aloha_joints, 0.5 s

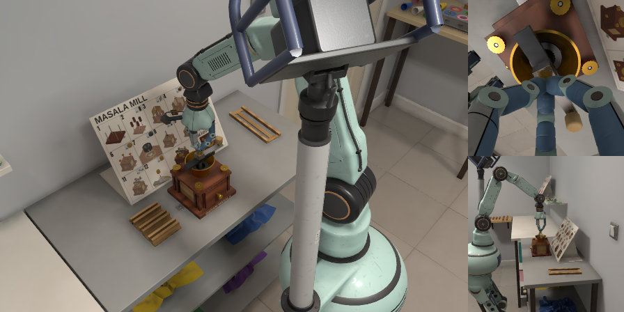R joints -11 12 112 -2 50 71, 419 75 207, 1 -1 -100, 51 -86 1, 0, tips 0 -7 147, 7 3 147, -6 3 147. Torso joints 305. Base. Camera -315 669 1049, 51 -52 -68, -70 -72 2
[-0.185, 0.211, 1.952, -0.037, 0.874, 1.246, 0.00, 0.000, -0.007, 0.147, 0.007, 0.003, 0.147, -0.006, 0.003, 0.147, 0.305, 0.000, 0.000, 0.000]

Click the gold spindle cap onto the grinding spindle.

[-0.182, 0.209, 1.950, -0.032, 0.887, 1.239, 0.00, 0.000, 0.001, 0.143, -0.002, -0.001, 0.142, 0.004, -0.002, 0.142, 0.304, 0.000, 0.000, 0.000]
